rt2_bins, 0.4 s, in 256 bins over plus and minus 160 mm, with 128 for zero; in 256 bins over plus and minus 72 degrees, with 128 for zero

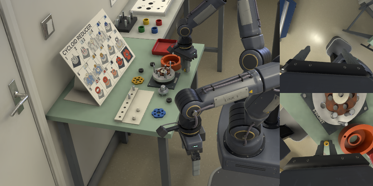R 384 -270 24, -1 1 -100, 86 -51 -1, 17. L 202 460 200, 0 0 -100, 47 -88 0, 110. Base. Camera -10 1367 1186, 29 -74 -61, -95 -30 -9

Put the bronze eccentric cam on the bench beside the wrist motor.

0 128 128 121 128 128 128 255 128 128 128 128 128 128 0 128 128 128
